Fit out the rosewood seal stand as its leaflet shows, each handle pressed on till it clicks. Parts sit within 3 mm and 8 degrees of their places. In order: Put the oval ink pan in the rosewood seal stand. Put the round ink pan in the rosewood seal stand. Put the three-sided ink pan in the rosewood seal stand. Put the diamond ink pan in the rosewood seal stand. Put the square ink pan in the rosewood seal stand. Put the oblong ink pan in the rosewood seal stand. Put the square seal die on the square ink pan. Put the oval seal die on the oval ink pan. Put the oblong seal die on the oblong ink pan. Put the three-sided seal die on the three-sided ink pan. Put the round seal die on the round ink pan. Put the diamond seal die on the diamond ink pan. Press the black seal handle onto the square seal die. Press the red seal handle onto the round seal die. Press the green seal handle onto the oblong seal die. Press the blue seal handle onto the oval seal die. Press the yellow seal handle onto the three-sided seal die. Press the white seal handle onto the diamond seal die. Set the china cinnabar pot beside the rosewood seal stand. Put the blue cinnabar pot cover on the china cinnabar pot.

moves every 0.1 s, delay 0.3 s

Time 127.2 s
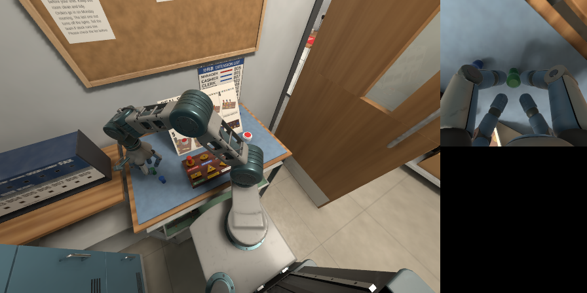C552 R416656337500600500465500594033t500474658i526500658m500526658r474500658e482565324 E474552

Rt500501500i494500500m500495500
Rt500506497i492500496m500492496r508500496
R500501500t500511495i485500492m500485492r516500492
Rt500511494r517500491
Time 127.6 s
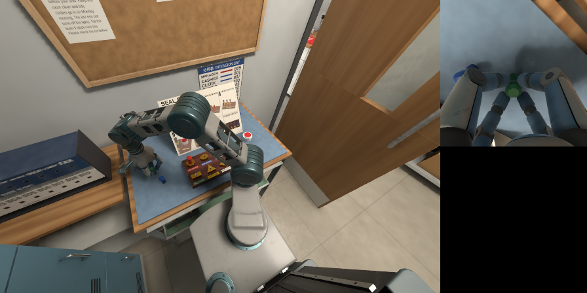C552 R415661337500600500465500594023t500479658i521500658m500521658r479500658e480566325 E474552

Rt500510495
Rr515500492
R501498500
R502487500
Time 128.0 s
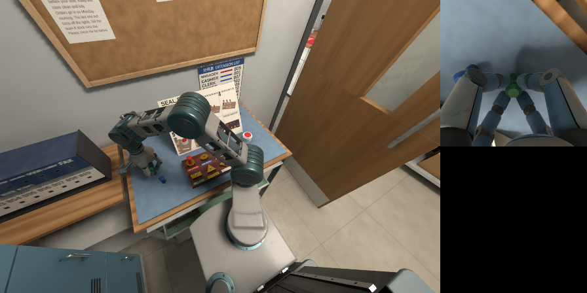C552 R415661337500600500465500594020t500480657i520500657m500520657r480500658e480566325 E474552

R505476500
R517469498
R530468496
R540474494i485500492m500485492r516500492
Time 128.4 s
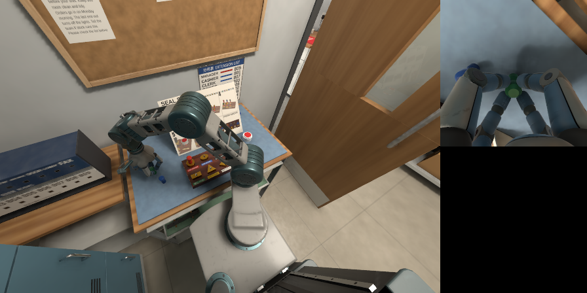C552 R416659337500600500465500594020t500480657i520500657m500520657r480500657e481565324 E474552

R546483493t500511495i483500491m500483491r518500491
R549491493t500513494i481500490m500481490r520500490
R550496493i480500489m500480489r521500489
R551499492
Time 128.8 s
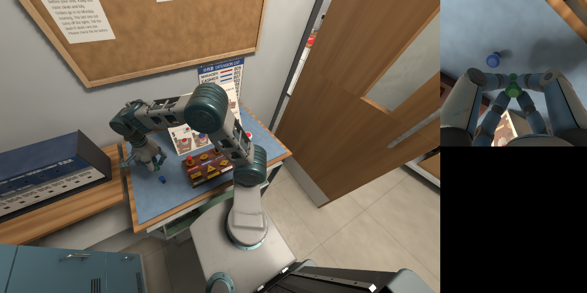C552 R427646336499600500465499594020t500480657i520500657m500520657r480500657e494558322 E474552

R550500492500500500500
R550500493
R548501493500500499500
R538503494
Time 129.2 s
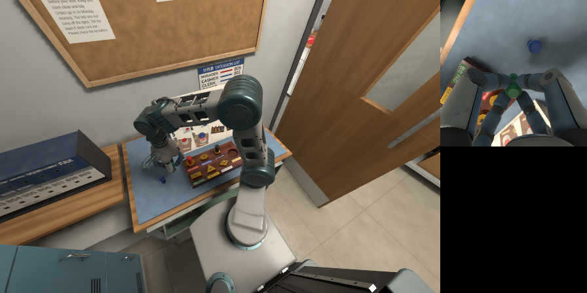C552 R448644332499600501465499594020t500480657i519500657m500519657r480500657e514552319 E474552

R526504496
R513503498
Rt500509496i486500493m500486493r515500493
R500500500
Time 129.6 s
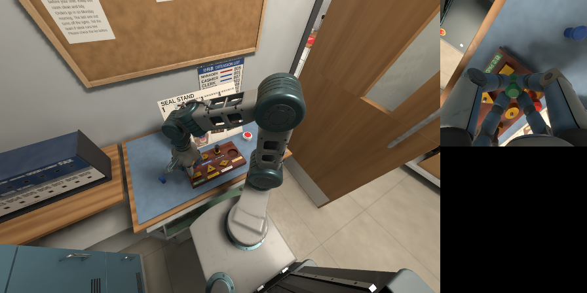C552 R468645330499600501466498594020t500480657i519500657m500519657r480500657e532549314 E474552

hold
hold
R500503500
R500506500
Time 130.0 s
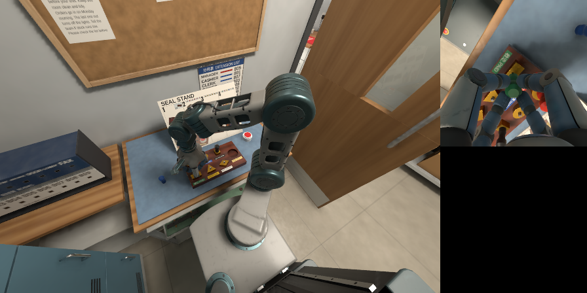C552 R471645329500600501465499594020t500480657i520500657m500520657r480500657e535549314 E474552

R500507500
R500507500
R500507500
R500507500
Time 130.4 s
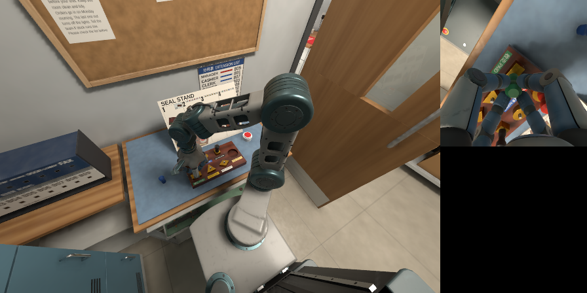C552 R471647329500600501465499594020t500480657i520500657m500520657r480500657e534549314 E474552

R500508500e496503498
R500509500
R501511500t500510495i484499492m499484492r517499491
R500514500t500512494i482500491m500482491r519500490
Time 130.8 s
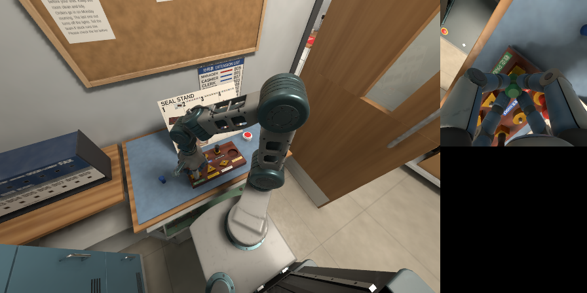C552 R471650329500600501465499594020t500480657i520500657m500520657r480500657e533549314 E474552

Rt500514493i480500489m500480489r521500488
R501511500
R501506500t500513494r521500490
R501501500
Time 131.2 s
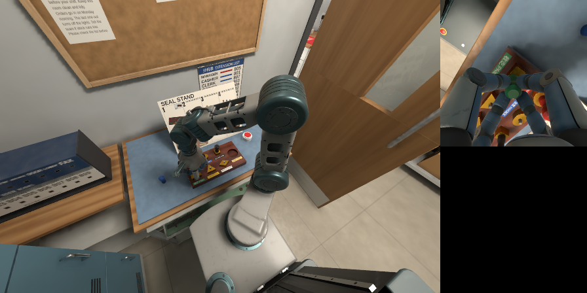C552 R471651329499600501466499594019t500480656i519500657m500519657r480500657e532550314 E474552

R501500501
hold
R500501500
hold
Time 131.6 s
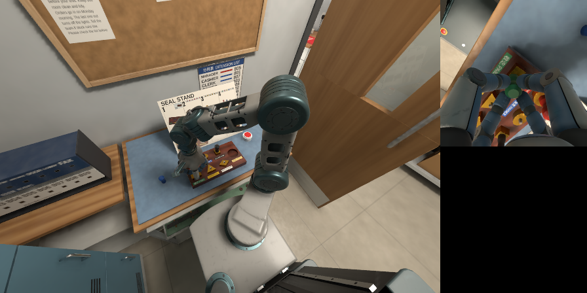C552 R471650329499600501465499594020t500480656i519500656m500519656r480500657e533549314 E474552

Rt500510496i485500493m500485493r516500492
Rt500503499i495500498m500495498r506500498
Rt500499500i501500500m500501500r499500500
Rt500497500i503500500m500503500r497500500
R500499500t500495500i505500500m500505500r495500500
R500488500t500493500i507500500m500507500r492500500
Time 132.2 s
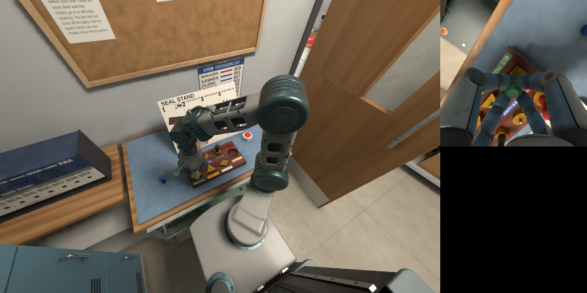C552 R471650329500600501465499594021t500480657i520500657m500520657r480500657e533549314 E474552

R497477500
R488475499r496500500
R476480498
R461489497
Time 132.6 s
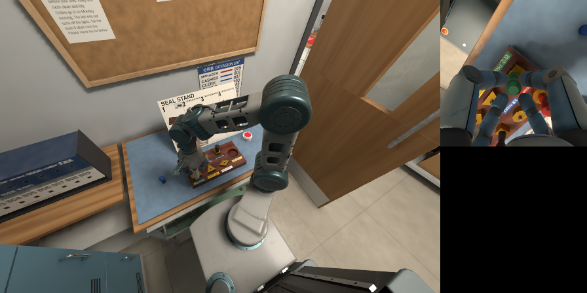C552 R471647329500600501465499594033t500473657i526500657m500526657r474500658e534549313 E474552

R450496496
R445500495
R445502495500500500500
R449509495
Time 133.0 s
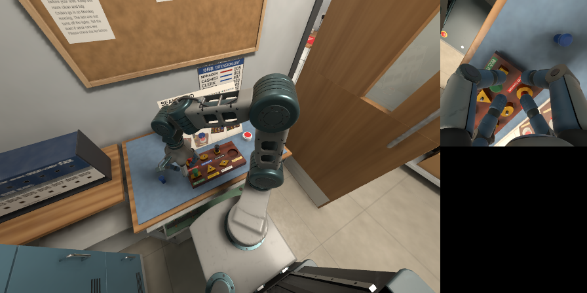C552 R459639328500600501465499594037t500471657i528500657m500528657r471500658e528550315 E474552

R455518496
R470525498500500501500
R486527499
R496518500
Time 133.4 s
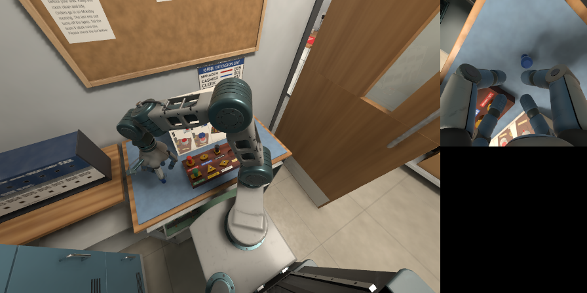C552 R436642326501600500466500594038t500471657i528500657m500528657r471500658e506553318 E474552

hold
hold
hold
R501513500t500504500i496500500m500496500r505500500e498505500
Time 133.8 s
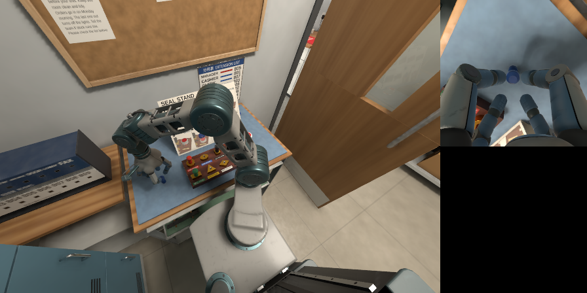C552 R430651325500600500466500594038t500471657i528500657m500528657r471500658e496557319 E474552

R501524500e495509500
R501525500i496500500r505500500
R501519500t500504500i496500500m500496500r505500500
R501511500t500504500i496500500m500496500r505500500
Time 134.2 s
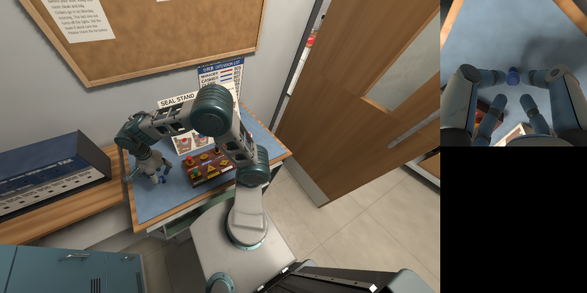C552 R430654325500600500466500594034t500473657i527500657m500527657r473500658e496557319 E474552

R500503500i496500500r505500500
Rt500504500i496500500m500496500r505500500
Rt500499500i501500500m500496500r501500499
Rt500501500i499500500m500499500r502500499
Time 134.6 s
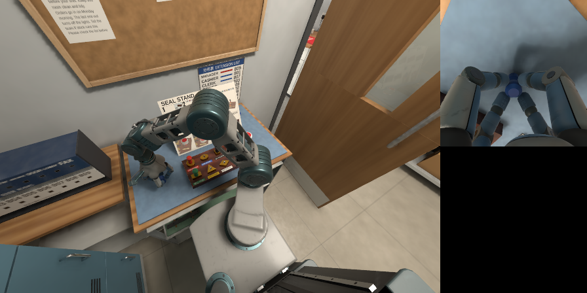C552 R431661325500600500466500594026t500477657i523500657m500523657r478500658e493561319 E474552

Rt500505497i491500495m500493496r510500495
Rt500511494i482500491m500486492r518500491
Rt500514493i478500488m500480489r522500488
R500498500i479500489
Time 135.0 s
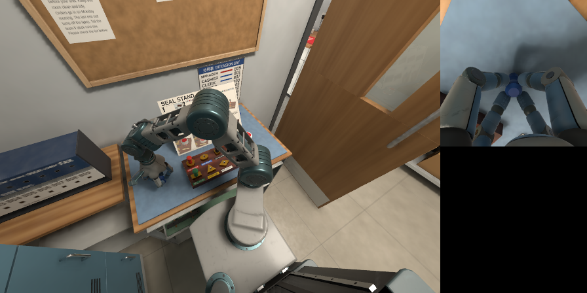C552 R430661325500600500466500594024t500478657i522500658m500521658r479500658e493561319 E474552

R502485500t500512495
R506471500i480500490
R518463501
R532463502
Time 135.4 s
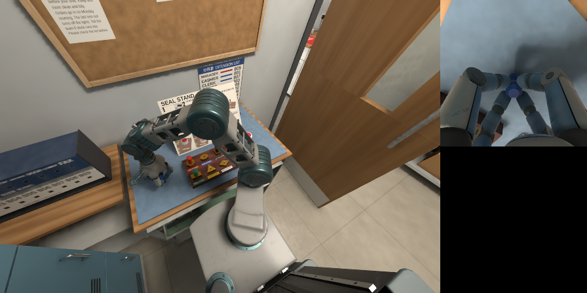C552 R431660325500600500466500594020t500480656i520500657m500519656r481500657e493560319 E474552

R544470506
R550480511
R551490517
R550496523500499500500
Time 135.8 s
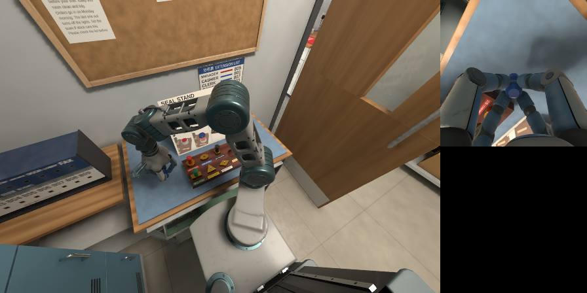C552 R440645326499600501466499594020t500480656i520500657m500519656r481500657e505555318 E474552

R546499530
R543501536501500499500
R538503541
R532505542
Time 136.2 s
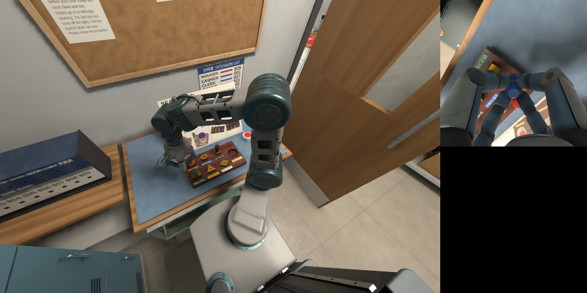C552 R462641335498600501465499594020t500480656i520500657m500519656r481500657e525550316 E474552

R522509534
R513512523
R506509512
hold
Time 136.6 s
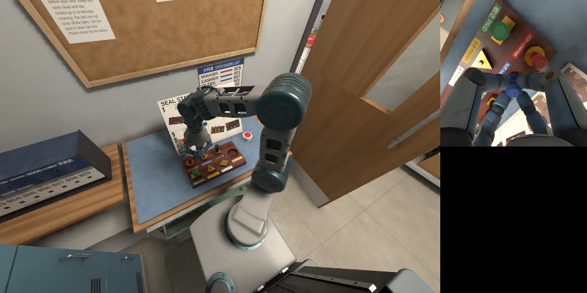C552 R475642350499600501465499594020t500480656i520500657m500519656r481500657e534549316 E474552

hold
hold
hold
hold
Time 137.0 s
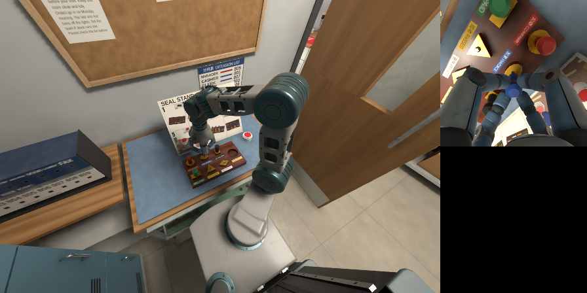C552 R479646356499600501465499594020t500480656i520500657m500519656r481500657e534550318 E474552

R500504499
R500508498
R500510498
R500510499
R499510500
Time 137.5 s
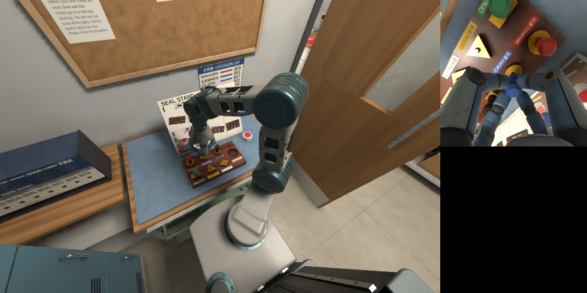C552 R479647356499600501465498594020t500480656i520500657m500519656r481500657e533550318 E474552

R499509500
R500511500
R500513500
R500512500
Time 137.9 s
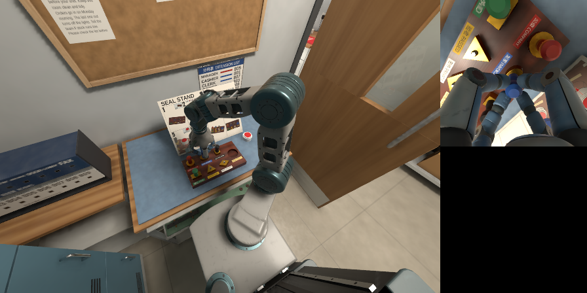C552 R479650356499600502465498594020t500480656i520500657m500519656r481500657e532551319 E474552

R500511500
R500506500
R500501500
R500500500
hold
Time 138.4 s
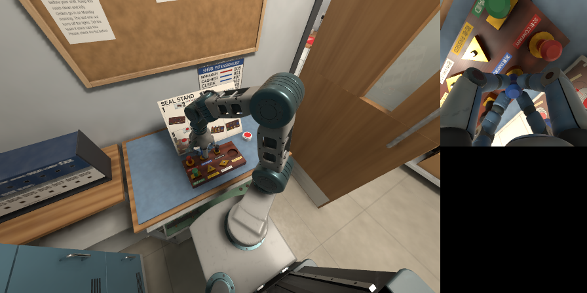C552 R479651356499600502465498594019t500480656i520500656m500519656r481500657e531551320 E474552

hold
Rt500506497i489500495m500490495r511500495
Rt500500499i500500499m500500499r500500499
Rt500498500i502500500m500502500r498500500
R500499500t500496500i504500500m500504500r496500500
R500495500
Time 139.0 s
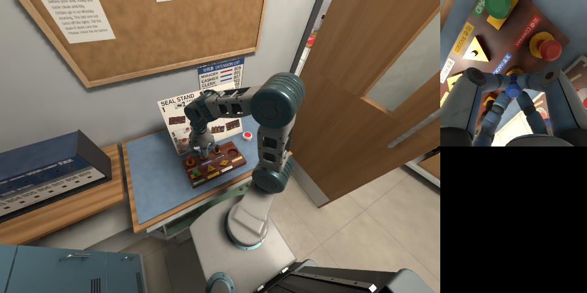C552 R479650356499600501465498594020t500480656i521500657m500520656r481500657e532550319 E474552

R500489500
R500485500t500498500i502500500m500502500r496500500
R500484500t500498501m500503501
R500489500t500498501i502500500
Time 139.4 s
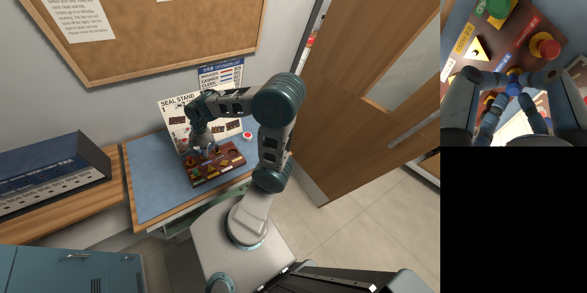C552 R479649355499600501465498594028t500476656i524500657m500523656r477500657e532550319 E474552

hold
hold
hold
R500498500r499500500
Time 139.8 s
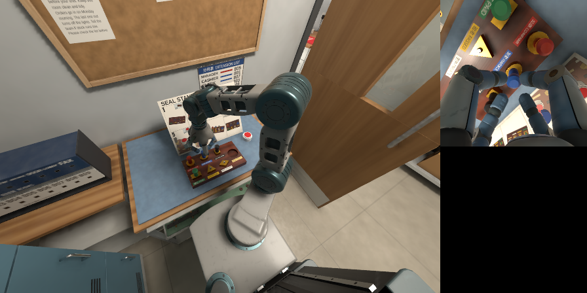C552 R479643355499600502465498594033t500474657i526500657m500526657r474500657e534550317 E474552

R500491500m500501500e501493500
R500483500e501485500
R500477500e501480499
R500477500e501480499
R499479500e500481500
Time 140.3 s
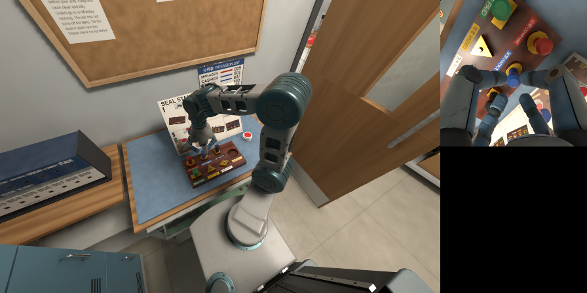C552 R479643355499600501465498594033t500474657i527500657m500526657r473500657e535550317 E474552

R500483500e499482500
R500490500e498484501
Re498491502
R500500500
